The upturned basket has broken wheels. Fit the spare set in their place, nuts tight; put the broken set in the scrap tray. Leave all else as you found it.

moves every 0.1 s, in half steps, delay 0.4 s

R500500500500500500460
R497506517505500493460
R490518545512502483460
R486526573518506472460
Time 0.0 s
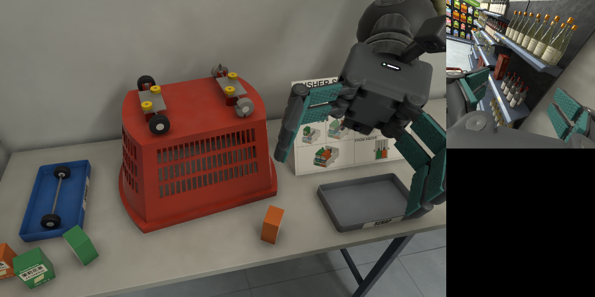C543 R533550294457519412410488542112e661497390

R481534597524508464475
R477538611528510460500
R476540612528512460500
R477540614530516462500
R479538615531518463500
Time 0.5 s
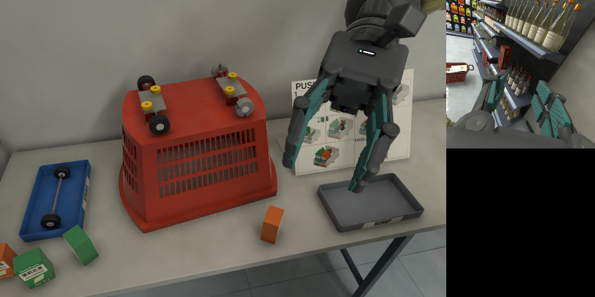C543 R531554307459534416410498543046e662490382

R479538612533518464500
R476540612531520466500
R476540612531520469500
R479540615531520471500
R479538615529522473500
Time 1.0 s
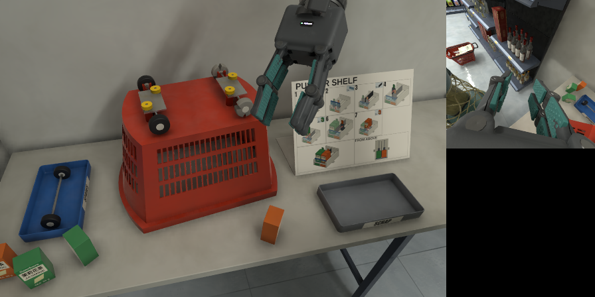C543 R525565338467568434419516557044e652475359

R477540614529522473500
R476540612529522476500
R477540614528522477500
R479540615528522480500
R479540615526520481500e422552501
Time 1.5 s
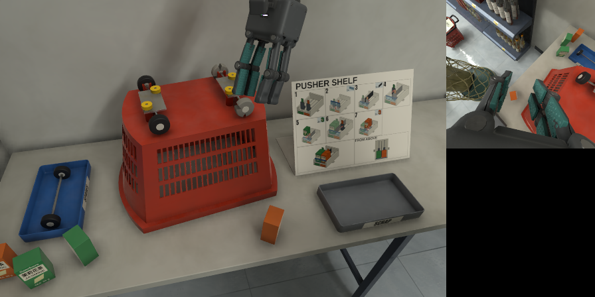C543 R519575370480590461437519576044e631475343

R477538611525520485500e429556511
R479538604523520487500e433558510
R483530584520516489500e445550508
R487520556516510494500
R493512531510506496500
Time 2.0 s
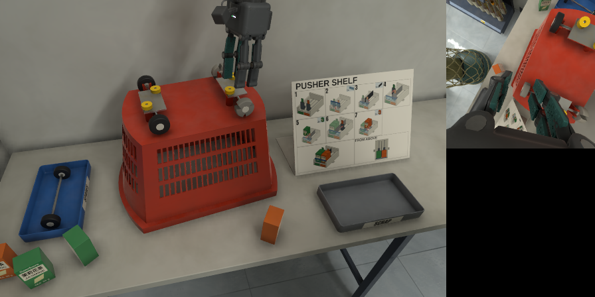C543 R513585402494599486457510590044e608486340

hold
R499502501
R500500500
hold
hold
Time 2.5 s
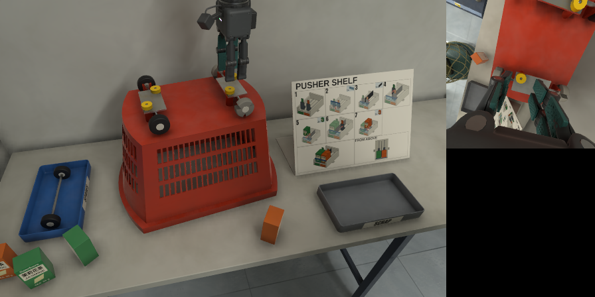C543 R510591419500600499468501595044e595497342

R497530497500500500494
R495558494
R496562496
R499544499500500500472
R501522499
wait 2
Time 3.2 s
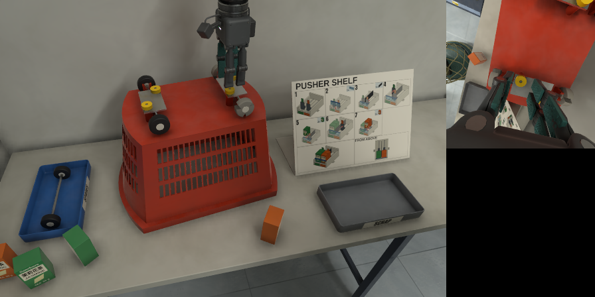C543 R510598418500600500467500595038e593500343

R501504499500492500500
R501504499500452500500
R501504499500406500500
R501504499500386500500e544496560
R500504500500382500500
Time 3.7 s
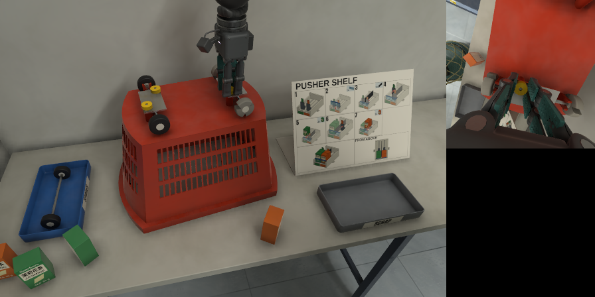C543 R509603418500600500467500595022e592501343

R500504500499382499500
R500504500499382499500
R500504500499380499500
R500504500499380499500
R500502500499382499500e540520564
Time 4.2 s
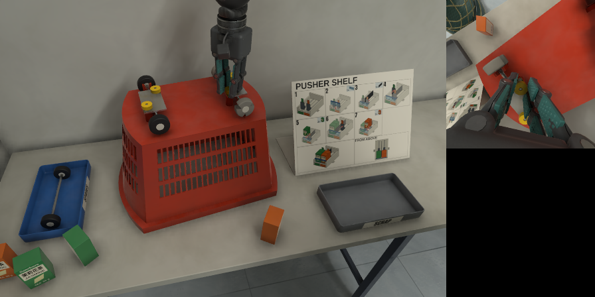C543 R509603418500600501409500542022e600500354

R500502500499382499500
R501502501499382499500
R500502500500382500500
R500502500500384500500
R500502500499386499500e529534549
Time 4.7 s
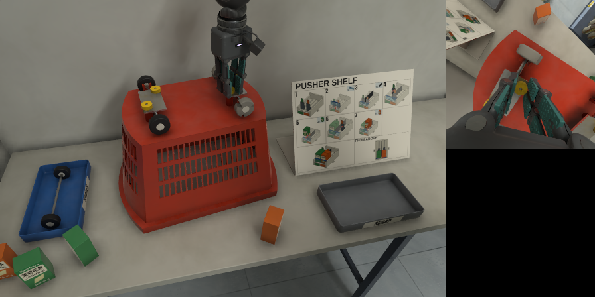C543 R509604418500600501423501436022e610503369

R500502500499388499500
R500502500500386500500
R500504500500386500500
R501504501500388500500e521538540
R501504501500388500500
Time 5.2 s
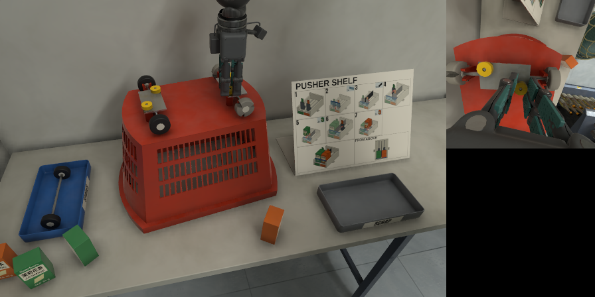C543 R509604418500600501522501403022e618510383

R501504501500392500500
R501504501500416500512
R500504500500460500500
R501502499500490500500
hold
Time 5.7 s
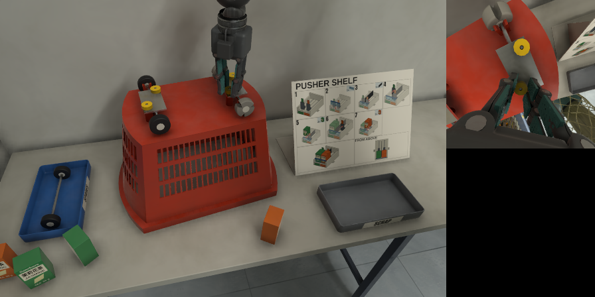C543 R509603418500600501596500473022e623519392

R500496497500524500500
R499498499500568500500e492486488
R499500499500596500500
R500500500499606501500
R500496500499610501500
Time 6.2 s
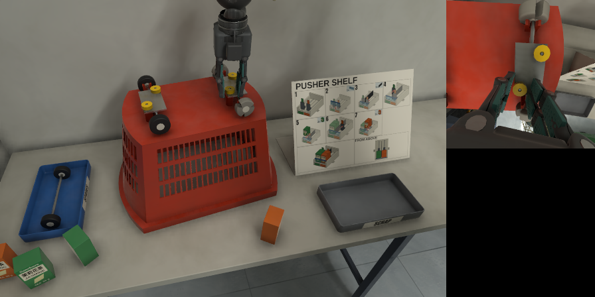C543 R510604418500600500599500510034e624522395

R500498500500612500500e482472465
R499498499500612500500
R499500499500612500500
R501498499500612500500
R500498497500612500500e476474459
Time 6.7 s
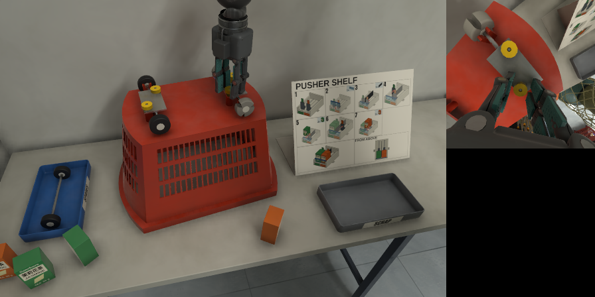C543 R509604418499600500573500431034e621515389

R499498499500614500500
R500500500500616500500
R500500500500618500500
R499498499500616500500
R500498497499616501500e468486451
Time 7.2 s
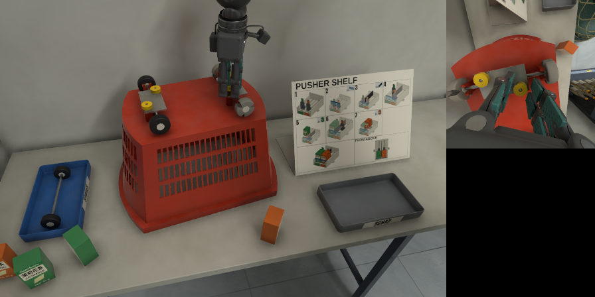C543 R509604418500600500473500404034e615507378

R500500500500616500500
R500500500500616500500
R499500499500618500500e462494448
R500500497500616500500
R501500499500616500500
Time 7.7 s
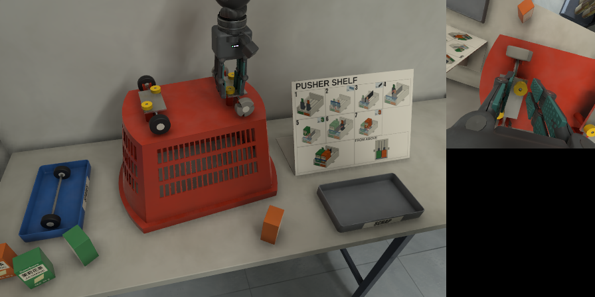C543 R509604418500600500402500482034e606502363

R500500500500608500500
R499498499500566500500
R500500500500522500500
hold
hold
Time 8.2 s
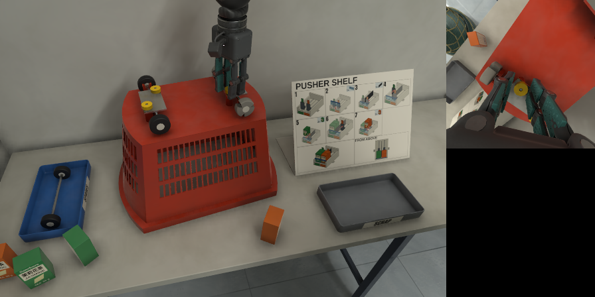C543 R510604418500600500441500581034e595501348

R499500499501498499484
hold
R501500499500500500500
hold
R500498500500492500500
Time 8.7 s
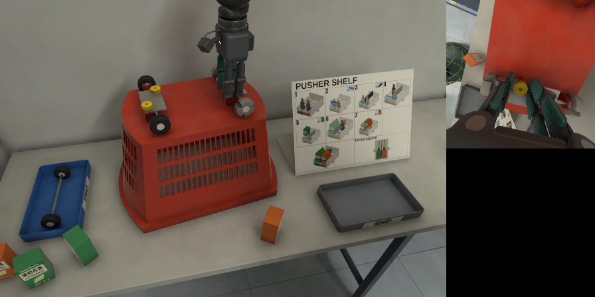C543 R510604418500600500468500595034e592501344

R500498500500452500494
R500498500500408500500e535494547
R500498500500390500500
R500498500500388500500
R500498500499388501500
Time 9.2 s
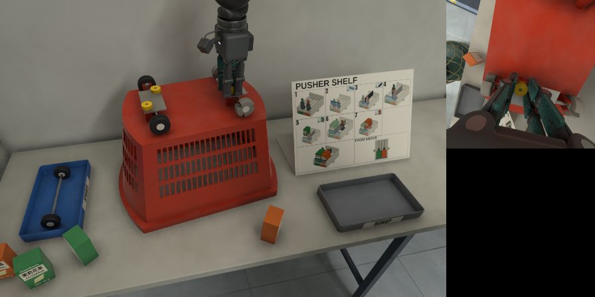C543 R509604418500600500465500594022e592501344

R500498500499388501500e543506561
R500498500500386500500
R500498500500386500500
R500498500499388499500e537518558
R500498500499388499500
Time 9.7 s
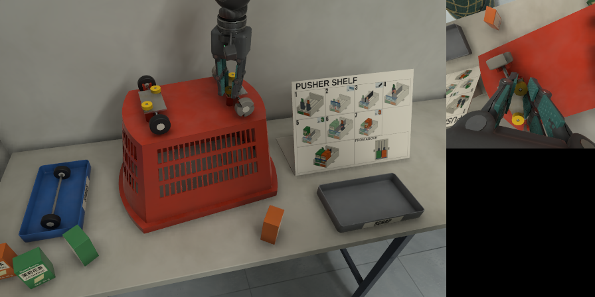C543 R509604418500600501403500523022e602500357

R500498500500388500500
R500498500500386500500
R500498500500386500500e529530549
R500498500500388500500
R500498500500388500500
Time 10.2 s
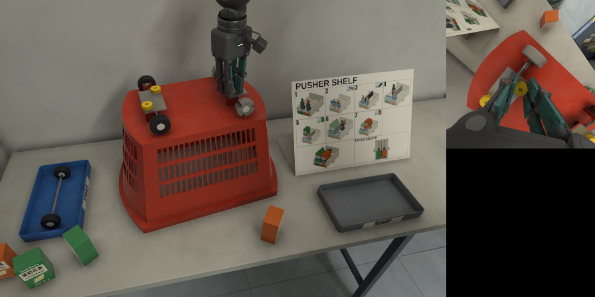C543 R509604418500600500434500425022e612504372

R500498497500386500500
R500498497500390500500e521534540
R500498497500392500500
R500498497500392500500
R500498497500392500500
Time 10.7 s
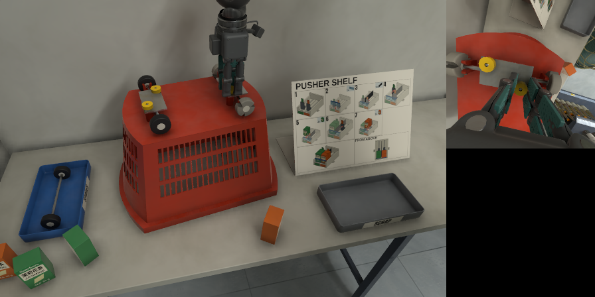C543 R509604418500600500536500407022e619512384

R500498497500392500500e513534532
R500498497499394499512
R500498497499426499500
R499500499499468501500
hold
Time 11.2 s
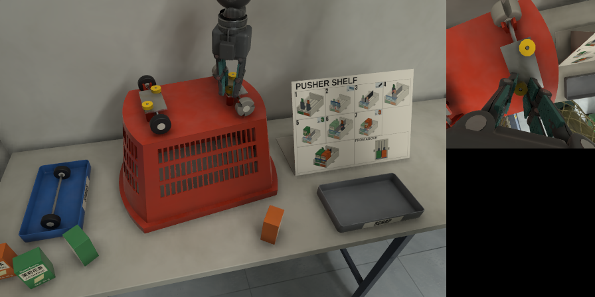C543 R509604418500600501599500485022e624520393

R501502499500502500500
R501502499500534500500
R499500499500576500500e492482486
R497498497500600500500
R500498497500606500500
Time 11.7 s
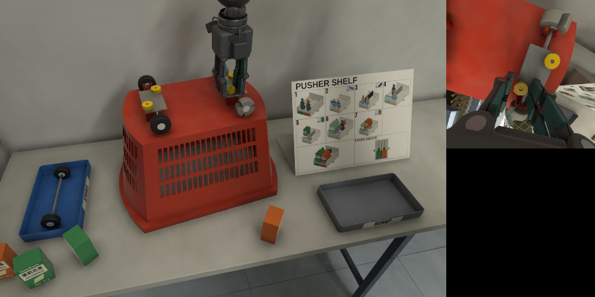C543 R509603418500600500592500539034e625525398

R501498499500606500500e487470471
R500498500500608500500
R500498500499610501500
R499498499500612500500e483472467
R499498499500612500500
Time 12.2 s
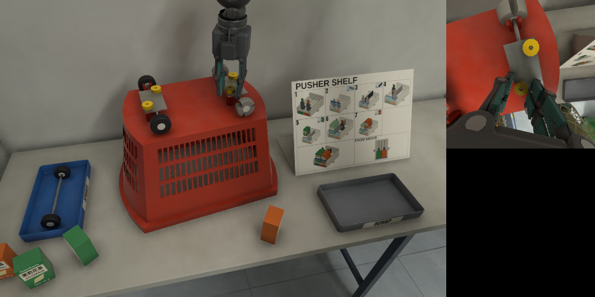C543 R509604418500600500596500471034e623519393

R499500499500610500500
R499498499500610500500
R501500499500614500500
R501498499500616500500e473476457
R500500500500616500500
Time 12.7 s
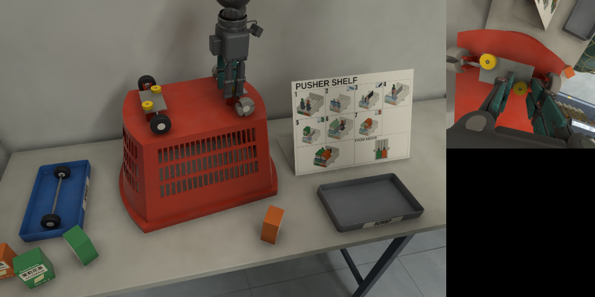C543 R509604418500600500522500402034e619511384

R500500500500616500500
R499498499500616500500
R500498497500616500500
R499500499500616500500
R500500500500616500500e464494449
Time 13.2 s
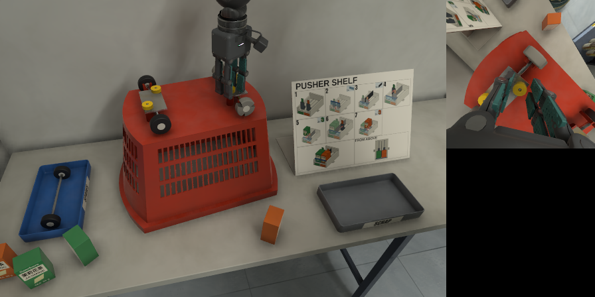C543 R510604418500600500423500436034e611504371

R499500499500616500500
R500500500500616500500
R500500497500616500500
R500500497500608500500
R500500500500566500500
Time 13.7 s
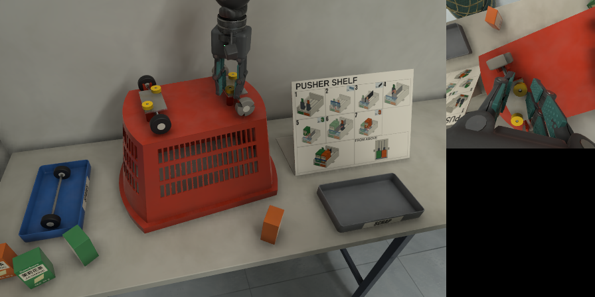C543 R509604418500600500409500542034e601500355

R500500500501522499500
hold
hold
hold
hold
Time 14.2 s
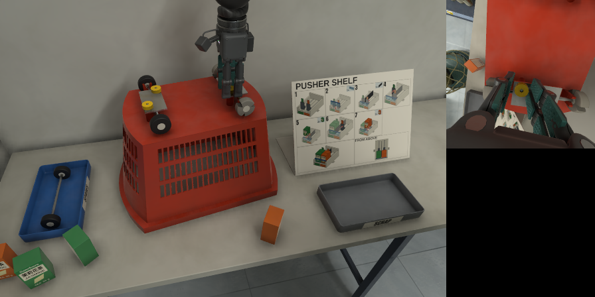C543 R509604418500600499482501598034e591502342

R500500500500500500484
hold
hold
hold
R499498499500474500500e516494518
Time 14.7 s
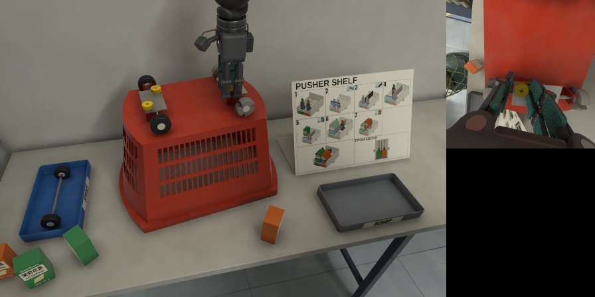C543 R509604418500600500483500599034e590502342

R499498499500426500494
R500498500499394501500
R500498500499384501500
R500498500499384501500
R500498500500384500500
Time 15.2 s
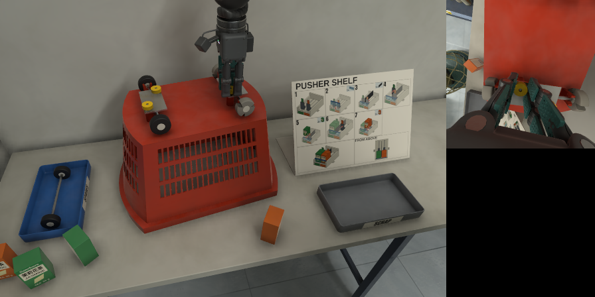C543 R509604418501600500475500597023e592501343

R500498500500384500500e543510564
R499498501499384499500
R499498501497382500500
R497498500499382501500
R499498499500384500500
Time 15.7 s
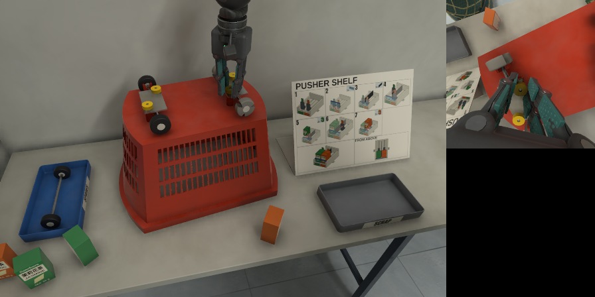C543 R510604418500600501403500525023e602500357

R499498499500384500500e535524555
R499498499499386501500
R500498500499388501500
R499498499499388501500
R499498499500388500500
